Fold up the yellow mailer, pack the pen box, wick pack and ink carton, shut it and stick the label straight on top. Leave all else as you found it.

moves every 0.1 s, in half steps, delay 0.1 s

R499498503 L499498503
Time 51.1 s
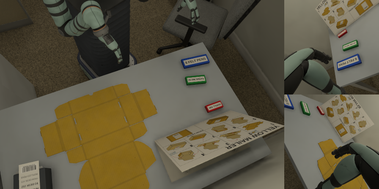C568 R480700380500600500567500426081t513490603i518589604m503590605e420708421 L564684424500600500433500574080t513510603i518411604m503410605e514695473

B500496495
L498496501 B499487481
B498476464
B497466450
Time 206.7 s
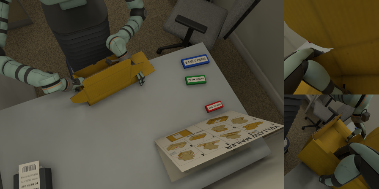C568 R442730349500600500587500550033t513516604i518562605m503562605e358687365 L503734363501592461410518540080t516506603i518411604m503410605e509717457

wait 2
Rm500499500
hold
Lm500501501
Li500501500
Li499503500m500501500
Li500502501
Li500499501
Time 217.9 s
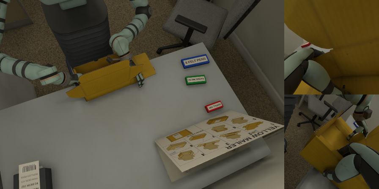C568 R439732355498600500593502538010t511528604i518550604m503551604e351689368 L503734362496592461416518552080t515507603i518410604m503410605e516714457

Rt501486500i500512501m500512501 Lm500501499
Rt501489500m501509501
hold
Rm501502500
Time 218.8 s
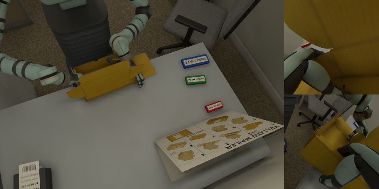C568 R439731355498600500593502538035t512515604i518563605m504563605e351688368 L503734362496592461416518552080t515507603i518410604m503410605e516714457

R496432493506498486500
R491428491506498486500
R486440489506498486500 Lm500501500
R479470486505498488500
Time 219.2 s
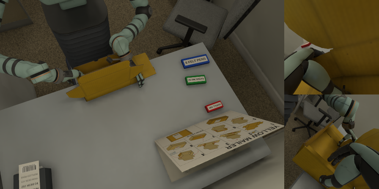C568 R437717353509600504592490539035t512515604i518563605m504563605e346683367 L503734362496592461416518552080t516507603i518410604m503410605e516714457

R478500484504500494500
R486516491
R497520499
R502520499500500500500
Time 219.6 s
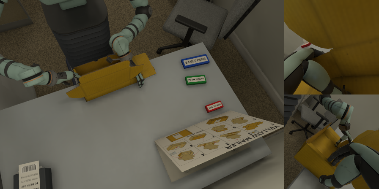C568 R434718351513599505591486538035t512515604i518563605m504563604e344684368 L503734362496592461416518552080t516507603i518410604m503410605e516714457

R502524499m500500501
R500532500
R499536498i499500500m500501502e505522511 Lt492498500m500501500
Rm500501503
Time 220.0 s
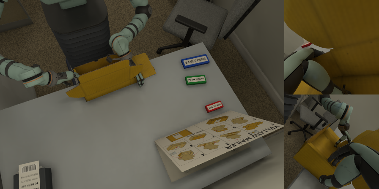C568 R434719352515599506591484538035t512515604i518563605m503563603e344685369 L502734362496592461416518552080t516506603i518410604m503410605e516713457

Rm500501504
Ri500500501
Rm500501505
hold
Rm500502506
hold
Ri500501501 Lt491498500
Rm500503506 Lm500500501
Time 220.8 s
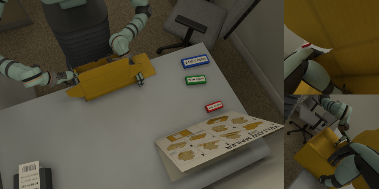C568 R434719352516599505591483538035t512515604i518563606m503562604e344687370 L502734362496592460416519551080t516506603i518410604m503411605e516714457

hold
Ri500501500
Rm500504506
Lm500500499
hold
Rm500505506 Lt490498500
hold
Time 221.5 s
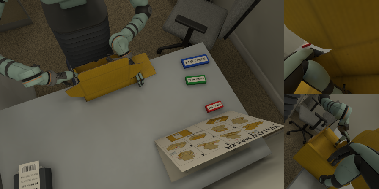C568 R434719352516599505591483538035t512515604i518563605m503562605e344687370 L502734362496592460416519551080t516505603i518410604m503410605e516714457

Ri500501499
hold
Rm500506506
Ri500499500
Ri500499500
Rm501507505
R501538497
hold
Rm500507505
hold
Rm500508505 Lm500500501
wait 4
Rm500509504
Lm500501500
Rm499509505 Lm500501499
hold
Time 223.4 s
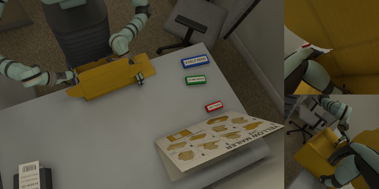C568 R434719352516599505591483538035t512515604i517563605m503563604e344687370 L502734362496592460416519551080t516505603i518410604m503411605e516714457

hold
Ri500500501
hold
R502528499t500496501i501504501m499513505
R504496500501502511500t500490500i501511500m500521503
R513468503499506512500t500486500i501517499m500527502
R531464509498516514500t500483500i500517499m501522497 Lt490498500
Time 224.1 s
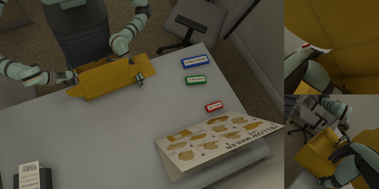C568 R435716352513599505592486536058t512507605i518574606m503582608e344684368 L502734362496592461416518552080t515506603i518410604m503411605e516714457

R545478517498528517500t500483499i499515499m500510497 Lm500499501
R551488521496532518500m500502498 Lt491497500
R549492520497532515500i500504499m500498499
R547502521497534508500m500498500
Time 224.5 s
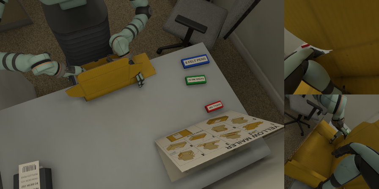C568 R444713356501600501599499515081t512491604i518589604m503591605e351680363 L503734362496592461416518552080t515507603i518410604m503409606e516714457

R540512522499534503500
R539516523500534500500 Lm500501500
R535524520500534500500 Lt492497500
R526544516500524500500
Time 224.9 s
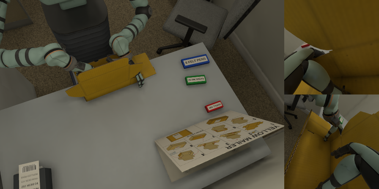C568 R453717360499600500599501489081t512490603i518586605m503590605e358683363 L503734362496592461416518552080t515507603i518410604m503410606e516714457

R516564510500514500500
R506574504
R501572502
R500554500
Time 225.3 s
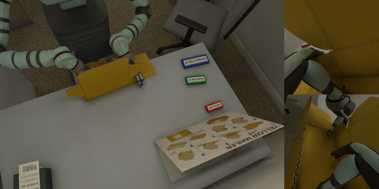C568 R455732362499600500598501482081t512490603i518585605m503590605e359692368 L503734362496592461416518552080t515507603i518410604m503410606e516714457

R500534500501500502500
R500528500
R500524500499500503500 Lm501501500
R500524500 Lm501501499
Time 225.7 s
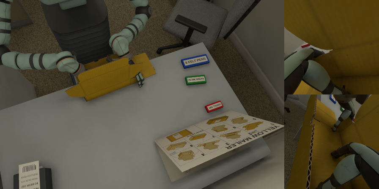C568 R455736362500600500598500482081t512490603i518586605m503590604e359694370 L502734362496592461416518551080t515506603i518410604m504410606e516713457

Ri500504499 Lm500501499
Rt501499500i500505498
Rm501500502
Ri500504498 Lt492499499
Ri500505498m501501503
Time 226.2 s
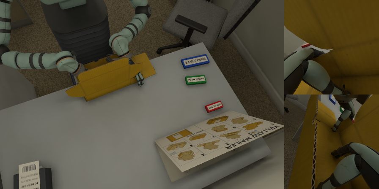C568 R455736362502600499598498482081t512489603i518588605m503589604e359695371 L502734362496592461416519551080t515506603i518410604m504411605e516714457

R499520498505500509500
Lt492499500m500499501
R502522499t501500500i500501500
Lt492499500
hold
Ri500499500
hold
Lm500501500
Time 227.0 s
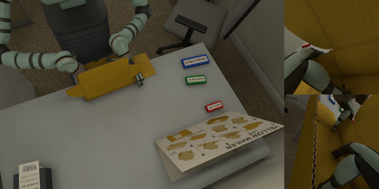C568 R455736362502600499598498482081t513489603i518589604m503589605e359695371 L502734362496592461416519552080t516506603i518410604m504410605e516714457

hold
Rm502501502
Rm502501503
Lm499501500
Rm502502502
Rt501501500 L507512492494502501500
L511496481482508509500
L523484484479510511500
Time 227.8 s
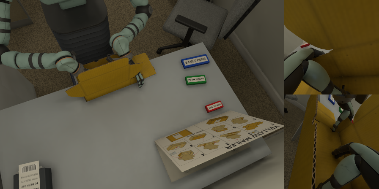C568 R455736362503600499598497482081t513490603i518589604m504589606e358695371 L503734360491589456417518553080t510506603i518410604m503411605e519713458

L545474504488512506500t499500501e558470529
L551478521496518502500t504503501m501499500e568460537
Rm500503501 L538488521502528499500t504504501
Rt500501500 L527496518504534498500t503504500
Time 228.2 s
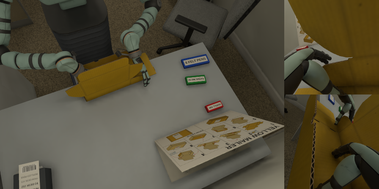C568 R455736362503600499598497482081t513489603i518589604m504589606e358695371 L511730363482587454425518563080t511508604i518410604m503410605e532705465

Rt500502500m500504501 L523498515504536498500
L521498514504538498500
Rt500502500 L521500514504538498500
Rt500502500 L522500516504538500500
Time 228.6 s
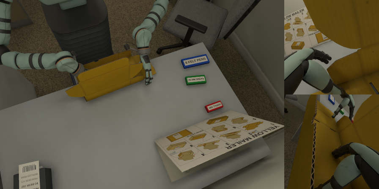C568 R455736362503600499598497482081t513491603i518589604m504589605e358695371 L515730367473589463446518582080t512510603i518410604m504410605e544692471

Rt500503500 L522498516506538499500
Rm500505501 L521500514505538497500
L521500514504538498500
L519500511504538500500
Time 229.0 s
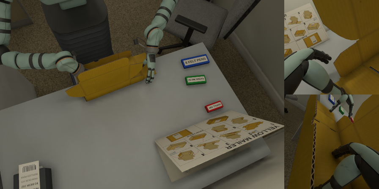C568 R455736362502600499598498482081t513493603i518589604m504589605e358695371 L518729371465590475472516595080t512510603i518410604m504410605e552677472

L513500504505536497500
L511502499506536495500
Rm500506500 L511504495508536494500
L511502490505536493500
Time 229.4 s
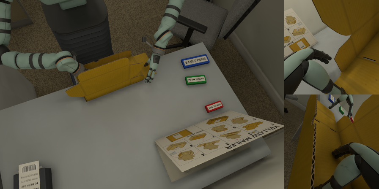C568 R455736362502600499598498482081t513493603i518589604m503589605e358695371 L521730372463592488499512599080t512510603i518410604m504410605e555661463

L504502491505538493500
Rm500506501 L502504495505538493500
Rm500507501 L502504495504538495500
L503504492504536495500
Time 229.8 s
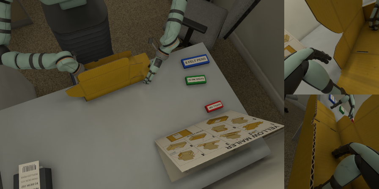C568 R455736362502600499598498482081t513493603i518589604m503589605e358695371 L522731371467594502528508596080t512510603i518410604m504410605e554666459

L505504493505536493500
L505504493505536493500
L504504491505536493500e485504458
L497502504503528492500
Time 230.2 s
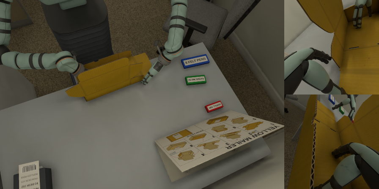C568 R455736362502600499598498482081t513493603i518589604m503589605e358695371 L523732370474596513553503585080t512510603i518410604m504410605e551668451

Rm500508500 L483500529498512492500
Rt500501500 L473498548495500489500
L464496552489496483500
L456496545487494480500
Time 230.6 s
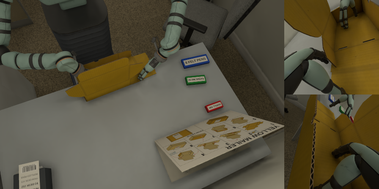C568 R455736362502600499598498482081t513493603i518589604m504589605e358695371 L517732378484598510557501582080t512510603i517410603m504410605e554664458

Rm500509500 L448498534485494480500i501502501
L440498519486496482500
L437498505489496483500
L441498490490496485500
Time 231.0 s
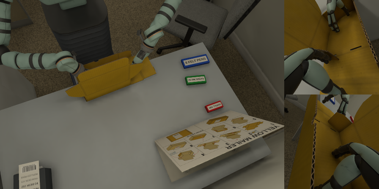C568 R455736362502600499598498482081t513494603i518589604m504589605e358695371 L505731383498600500553501585080t512511603i517412604m504410605e555661459

L447498476489496488500i501500500
L454500463491496487500i501499500
L462502452491498487500i500499500
L474500455493500490500
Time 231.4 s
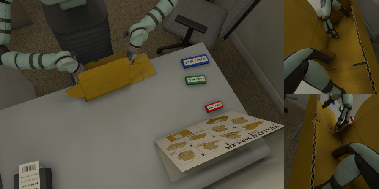C568 R455736362502600499598498482081t513494603i518589604m504589605e358695371 L494731375509599493551502586080t512510603i518411604m504411605e550669450

L490500476
L504494500500500500500
Rm499509500 L516480523503500505500
L526470534505500509500
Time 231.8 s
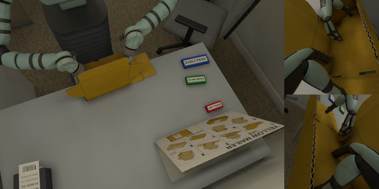C568 R455736362502600499598498482081t514494603i518589604m504589605e358695370 L494729375509599492552502586080t512510603i518411604m504411605e551668450

L533466533507500510500
L533464528507502510500m499499500
Rm500510500 L530462527505502509500
L526460529
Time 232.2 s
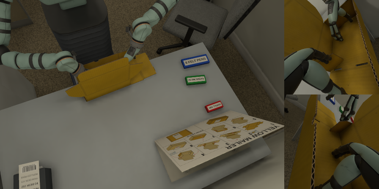C568 R455736362502600499598498482081t513494603i518589604m503589605e358695371 L500721382503600496552502585080t512510603i518411604m503410605e555658458

L521458532
L525472541501502502500
L539500559498510505500
L548520572496514509500
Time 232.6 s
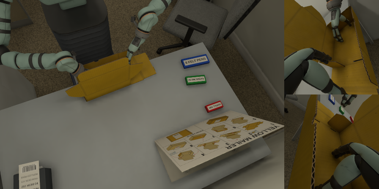C568 R455736362502600499598498482081t513494603i518589604m504590606e358695371 L504715390502600495554503584080t512510603i518411604m503410605e557652466

L552526579497516511500
L542528577497514508500
L524528569497510504500
L503530563499508503500
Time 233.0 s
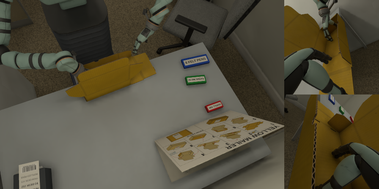C568 R455736362502600499598498482081t513494603i518589604m503590606e358695371 L513722409495599491562510578080t512510603i518411604m503410605e556643486

L489532562501508502500
L480532553502502499500
Rm500510499 L472532533500496500500
Rt501500500 L458528510497490504500
